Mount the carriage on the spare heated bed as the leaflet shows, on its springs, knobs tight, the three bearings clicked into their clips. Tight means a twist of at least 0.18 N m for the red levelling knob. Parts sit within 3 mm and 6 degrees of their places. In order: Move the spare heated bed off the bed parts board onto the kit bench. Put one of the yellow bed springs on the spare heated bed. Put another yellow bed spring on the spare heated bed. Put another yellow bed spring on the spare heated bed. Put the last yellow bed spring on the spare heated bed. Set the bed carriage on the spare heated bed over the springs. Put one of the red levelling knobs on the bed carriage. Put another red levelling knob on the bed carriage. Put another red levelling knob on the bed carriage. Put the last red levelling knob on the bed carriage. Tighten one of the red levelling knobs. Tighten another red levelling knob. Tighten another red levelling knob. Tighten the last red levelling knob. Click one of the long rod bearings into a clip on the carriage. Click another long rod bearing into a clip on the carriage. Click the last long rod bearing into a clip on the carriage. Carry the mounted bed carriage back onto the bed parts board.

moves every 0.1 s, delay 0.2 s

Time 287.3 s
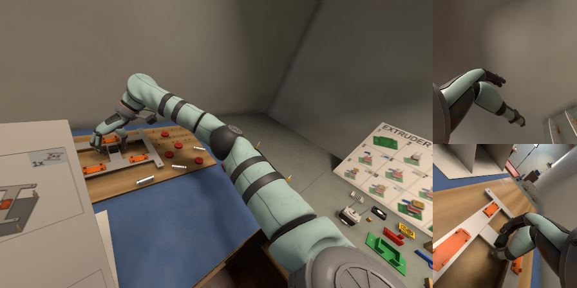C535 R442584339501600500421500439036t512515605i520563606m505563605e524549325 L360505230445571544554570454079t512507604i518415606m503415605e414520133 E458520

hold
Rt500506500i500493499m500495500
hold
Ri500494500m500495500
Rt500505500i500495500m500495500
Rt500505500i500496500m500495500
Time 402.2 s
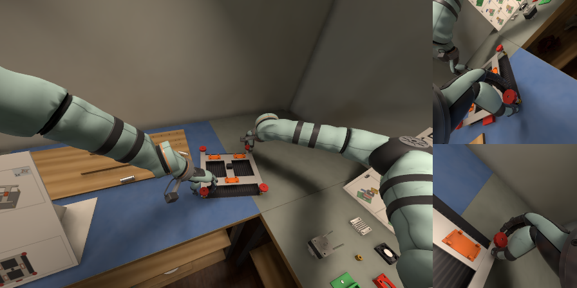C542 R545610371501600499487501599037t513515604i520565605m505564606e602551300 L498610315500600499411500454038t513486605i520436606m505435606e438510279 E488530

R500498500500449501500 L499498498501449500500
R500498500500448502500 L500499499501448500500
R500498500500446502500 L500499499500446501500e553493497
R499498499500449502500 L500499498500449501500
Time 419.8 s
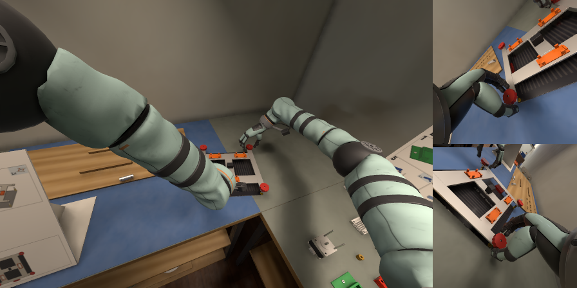C542 R546609371499600500400499491039t513514604i520565605m506565605e589560306 L498609314500600500541500409039t513486604i520435605m505435605e463507275 E488530

R502498497 L500499500500501500500
R501498498501501500500i500496500m500495500 Li500505500m500505500
R500498498500502500500t500503500i500496500m500495500 L499499499500502500500t500496500i500505500m500505500
R500498498500503500500t500503500i500496500 L499499499500503500500t500498500i500501500m500501500
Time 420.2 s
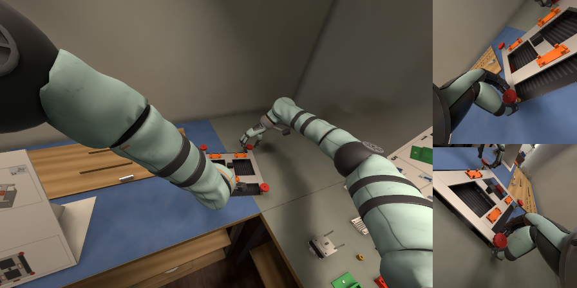C542 R546609370499600500400499491033t513517604i520562605m506562605e590560306 L498609314500600500540500408031t513483604i520439605m505439605e463507275 E488530

R500498498500506500500t500503500i500496500m500500499 L499499499500505500500t501492498i500503499m500502499
R500498498500513500500t500502500i500499500m500497499 L500499498500512500500t501486497i499505499m500504498
R500498499500521500500t501508498i499497499m499494498 L500498498500521500500t501485496i499507498m500506498
R499498499500534499500t501513496i499494498m499491497e525489487 L499498499500534500500t500485496i499509498m500508498
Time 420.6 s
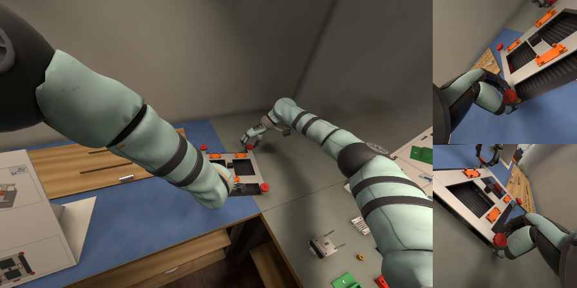C542 R546609370499600500400499496027t513519604i520559605m506560606e593560305 L498609314500600500536500407027t513481605i520441605m505441605e462507276 E488530

R499498499500546499500t502514496 L498498499500544499500
R499498498500551500500t501515496i499493498m500491497 L498498499500549499500i499509498
R499498498501551501500i499493499 L498499499500550499500m500508497
R499498498501550501500 L498499499500549499500e472505499
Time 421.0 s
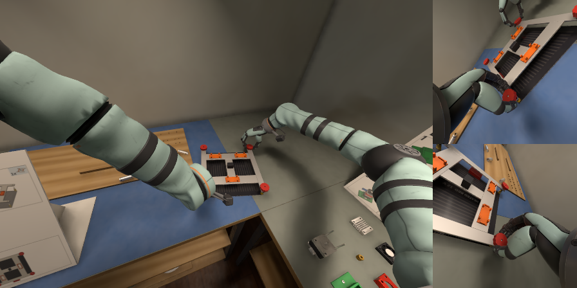C542 R546609371501600500410501544024t513521604i520558605m505558605e603555299 L498609314500600499488499401024t514478604i520442605m505442605e447509278 E488530

R498498498501549501500m500492498 L499498499500549499500
R499498498501549500500 L499498499500549499500
R499498499500551500500 L499498499500550499500
R498498499500552500500 L499498499500550500500t499487497i499508498m500507498
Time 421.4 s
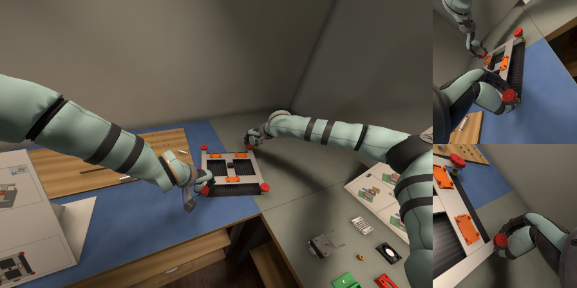C542 R546609370500600500466500594024t511521604i520557605m505558605e606547297 L498609314500600500423500436024t514479604i520442605m505442605e435510278 E488530

R498498499501552499500t504514496e462497521 L499498499500550500500i499507498
R498498499500551498500 L499498499500550500500m500506498e511524513
R498497499500550499500 L499499499500550500500t500487497
R497497499500544499500 L499498499500543500500t500488497i499506499
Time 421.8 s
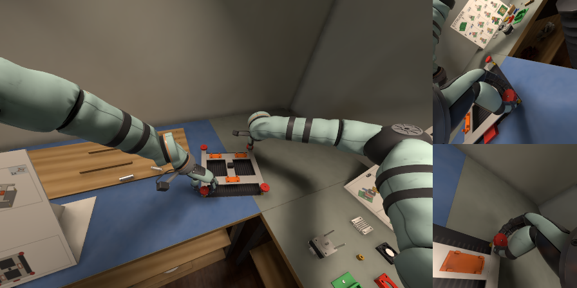C542 R546609370498600500541501591024t511521604i520557605m506558605e595545304 L498609314500600500400500506024t513479604i520443605m505442605e442512280 E488530

R498497499500534499500 L500498499500533501500t500489497e507525509
R498497498500520499500 L500498498500519501500m500505498
L499498499500506500500
R499497498 Lt500490498i499505499
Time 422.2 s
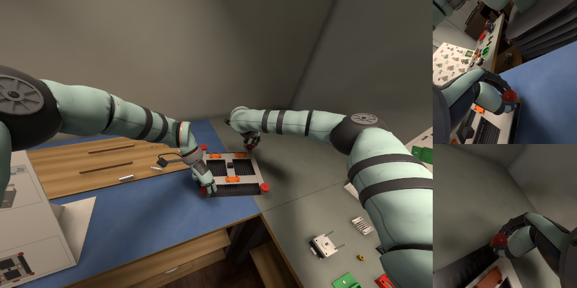C542 R546609370499600501588501548024t513521604i520557605m506558605e580544310 L498609314500600500424500565024t513479604i520442605m505442605e446522284 E488530

L500498498t500489497i499506498
Rt501512497i499495498m500494498 Lt500491498i499505499m500504499
R499497499500499500500t500504499i500498499m500497499 L500498499500499500500t500496500i500502500m500502500
R499497498500495500500t500499500i500501500m500501500 L500498499500495500500t501500500i500499500m500499500
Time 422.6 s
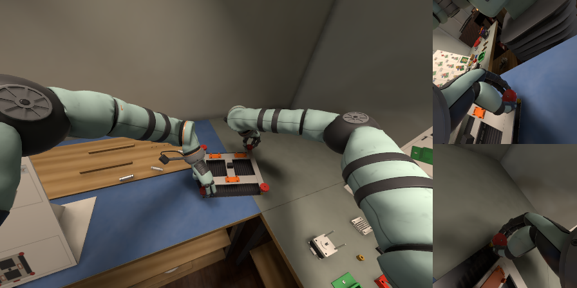C542 R546609370500600501591500542024t513521604i520557605m506558605e578544310 L498609314500600500428500569024t513479604i520442605m505442605e446524285 E488530

R500498498500477500500t500499500m500501500 L499498498500477500500t500501500i500499500m500499500
R500498498500457500500t500498500i500502500m500502500 L499499498500458500500t500501500i500498500m500498500
R500498498500447500500t499498500i500502500m500502500 L499499498500448500500t500502500i500498500m500497500e479478489
R500498498500445500500t499495500i500506500m500505500e541505482 L500498498501446499500t500505500i500494500m500495500
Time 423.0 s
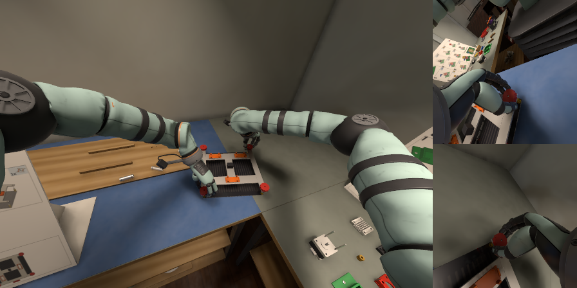C542 R546609370500600500577500563028t514519604i520559605m506559605e582544309 L498609314500600500413500549028t512481605i520441606m505441605e444521284 E488530

R500498498500445500500 L499498499501446499500
R500498499500445501500 L499498499500446500500
R500499499500446501500i500501500 L499499498500448500500
R501499499500448501500 L499499498500450500500
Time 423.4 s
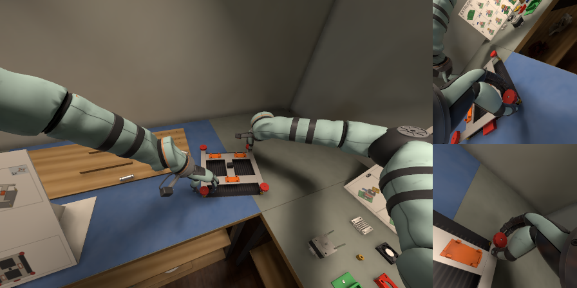C542 R546609370501600499506501600037t513515604i520565605m506564605e599546302 L498609315500600500404500471037t512485605i520435606m505436605e437512279 E488530

R500498500500450501500 L498498499500452500500
R499497501501452501500e498522502 L499498499501453500500
R500498500500451502500 L499499498501452501500
R500499499499448502500 L500499498500449501500e555491492
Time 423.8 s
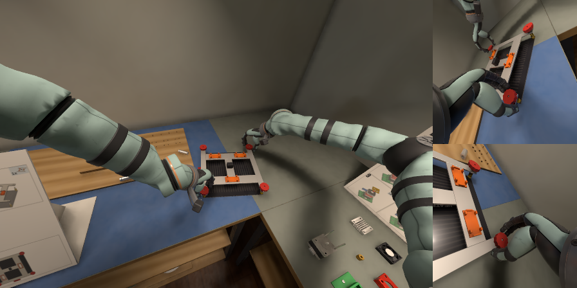C542 R546609370502600500434501575038t513514604i520565605m506565605e606549297 L498609315500600499450500413038t512486605i520435606m505435605e440508278 E488530

R499498499500450502500 L500499498500451501500
R498498498500457501500 L500499498501458501500e534504497
R498498498500470500500 L499499498501471500500e513511504
R497498498500486499500 L499499498500486500500
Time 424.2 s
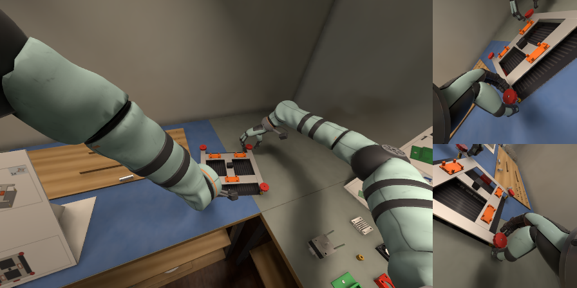C542 R546609371499600500401499511038t513514604i520565605m506565605e598559302 L497609314500600500521499402038t512486605i520435606m505435605e459505274 E488530

hold
hold
R500497498500500500500
hold
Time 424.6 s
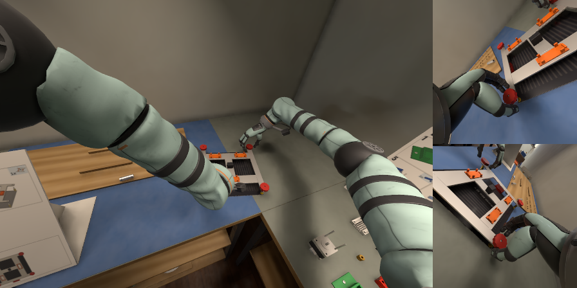C542 R546609370500600500400500491038t513514604i520565605m506565605e590560306 L498609314500600500539500408038t512486605i520435606m505435605e464507275 E488530

hold
R500499499t500505501i500495500m500495500 L499498500t500493500i500506500m500505500
R501499499500501500500 L500498500
Ri500495500m500494500 L501498499500501500500i500506500m500505500
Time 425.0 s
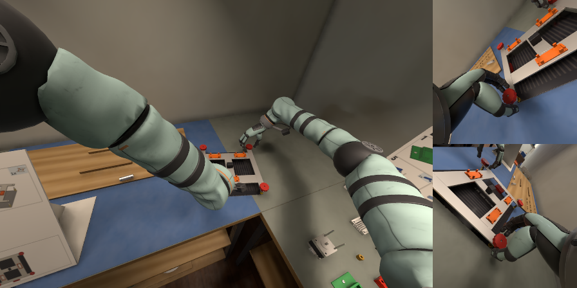C542 R546609371500600500400500491038t513514604i520565605m506565605e590560306 L498609314500600500539500408038t512486605i520435606m505435605e464507275 E488530

R500498498500502500500t500505500i500495500m500495500 L500498498500502500500t500499500i500501500m500501500
R500498498500503500500t500503499i499499500m500498499 L499498499501503500500t501495499i500503499m500502499
R500499498500505500500t500507498i499497499m500496498 L499499499501506500500t501489497i499506498m500505498
R500499498500513500500t501513496i499495498m499494497 L499499498500512500500t502484496i499508498m500507498
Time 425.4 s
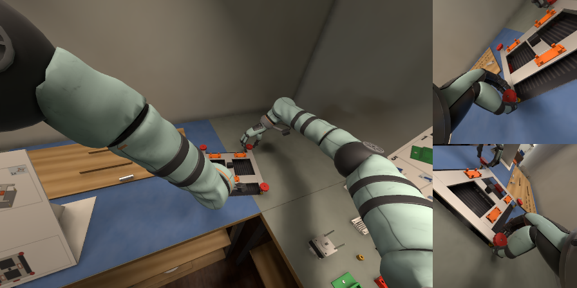C542 R546609371499600500400499493027t513520605i520559605m506560606e590560306 L498609314500600500537500407028t512481605i520440606m505440605e463507275 E488530

R500498498500522499500t501515496i499493498m499492497 L499498499500521500500t501485496
R499498499500534499500m499491497 L499498499500534500500t501485496i499508498m500507498
R499498499501545500500i499493499 L499498499500544500500t500485496
R499498498501550500500m500492498 L498498499500548499500m500507498
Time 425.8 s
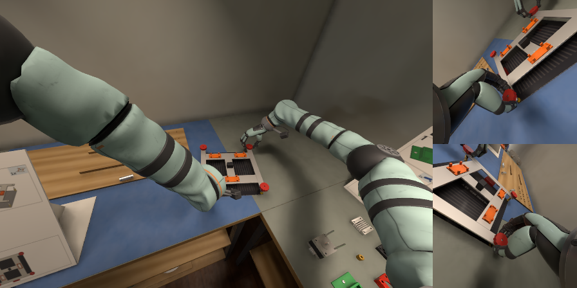C542 R546609371501600500402501519025t513522604i520558605m505559605e596560303 L498609314500600500512500401024t513478604i520441605m505441605e458507276 E488530

R499498498501551501500 L498499499500549499500
R499498498500550501500e502477499 L498499499500548499500
R499498498500549501500 L498498499500548500500
R499498498501550500500 L499498499500548500500
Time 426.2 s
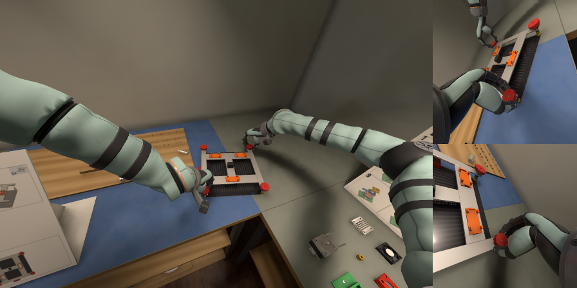C542 R546609371500600500441500581024t512522604i520558605m505559605e607552297 L498609314500600500443500418024t513478604i520441605m505441605e438511279 E488530

R499498499501551499500 L500498499500549499500
R499498499500551499500 L499498499499549499500
R498498499500552499500 L498498500499549500500
R498498499500552499500e457497520 L499498500500549500500e512524512
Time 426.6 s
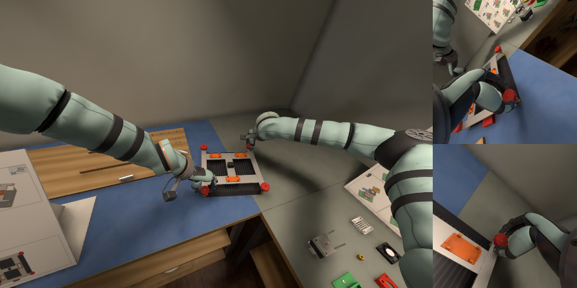C542 R546609370499600500513501599024t512522604i520558605m505559605e602547300 L498609314500600501403501478024t513478604i520442605m505442605e438509278 E488530

R498498499500551499500 L499498499500549500500t499486496
R498497499500543498500 L499498499500542500500e510527512
R498497498500534498500 L499499499500532501500e507526510
R499497498500520499500 L500498499500518501500
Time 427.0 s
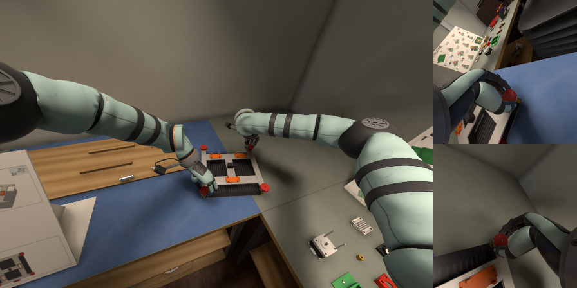C542 R546609370499600500578501563024t512521604i520558605m505559605e586546308 L498609314501600500413500549024t513478604i520442605m505441605e444517282 E488530

L500498499500506500500
hold
R499497498
L500498498
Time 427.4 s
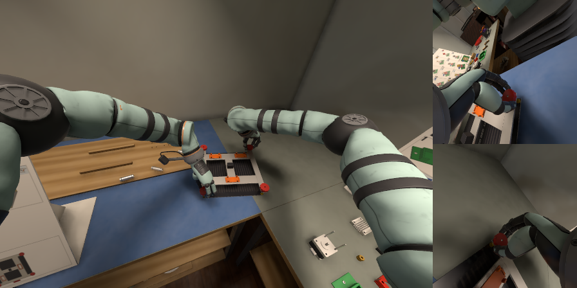C542 R546609370500600500591500543024t512521604i520558605m505559605e578545310 L498609315500600500426500567024t512478604i520442605m505441605e446523285 E488530

hold
Rt503514496
Le509499500
Rt503513497m500493498 Lt500488497i499506499m500506498e513497499
Rt501506499i500497499m500497499 L500498499500499500500t500495499i500503500m500503499
R499498498500498500500t499500500i500501500m500501500 L499498499500497500500t500501500i500499500m500499500
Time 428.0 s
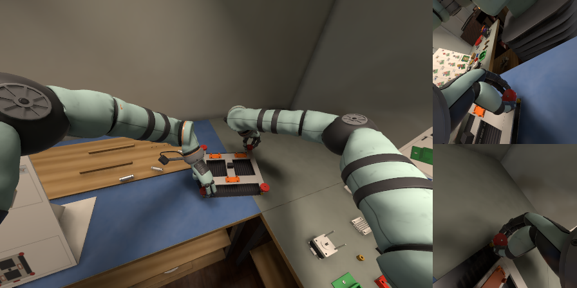C542 R546609370500600500590500543024t512522604i520558605m505559605e578545310 L498609314500600500426500567024t512478604i520442605m505441605e448522284 E488530

R499498498500481500500t499499500 L499498498500482500500
R500498499500460500500t499498500i500501500m500502500 L499498498501463500500t500501500i500498500m500498500e486482493
R500498498501449500500t499497500i500502500m500502500 L499498498501451500500t500502500i500498500m500498500
R500498498501446501500t499496500i500504500m500504500 L499498498500448500500t500504500i500496500m500496500
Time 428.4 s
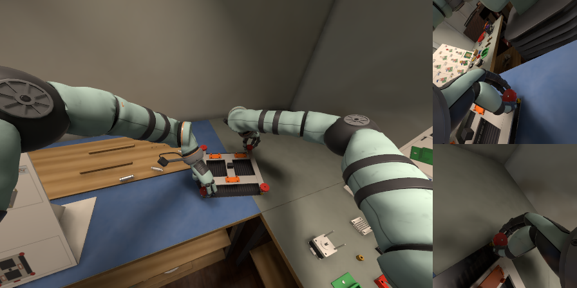C542 R546609371500600500585500553027t513520604i520560605m505560605e581546310 L498609315500600500418500558027t512480604i520440605m505440605e447520284 E488530

R500498498500445501500t500495500i500505500m500504500e538504481 L500498499500448499500t500506500i500495500m500496500
R500499499500445500500i500503500 L499498499500448499500i500497500
R500499499500447501500t501497500 L498499499500449500500t501503500
R500498499500449501500 L498499498500451500500
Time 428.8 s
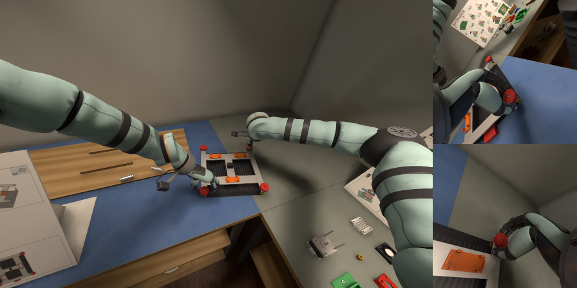C542 R545609371500600500521500598035t512517604i520563605m505564605e598548302 L498609315500600500401500485034t512483604i520436605m505436605e440511279 E488530

R500498499500450501500 L499499498500452500500
R501498500500450501500e500520500 L499498499501452500500e513504504
R501497501500450501500 L500498498501452501500
R500498500500448502500 L501499498501450501500
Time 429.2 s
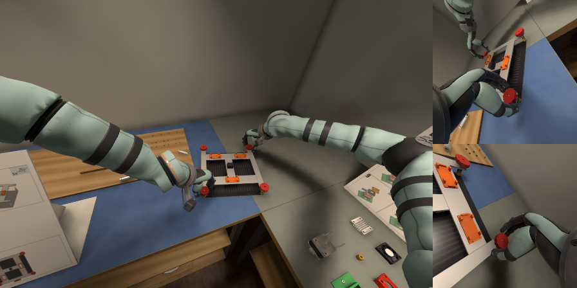C542 R546609370502600499445501584039t513514604i520564605m505565605e606549297 L497609315500600499438499421038t513486604i520435605m505435605e434512279 E488530

R499498499500449502500 L501499498501452500500e550493496
R498498498500457501500 L500498498501460500500
R497498498500469500500 L499498498500471501500
R498498498500485500500 L500498498500485501500
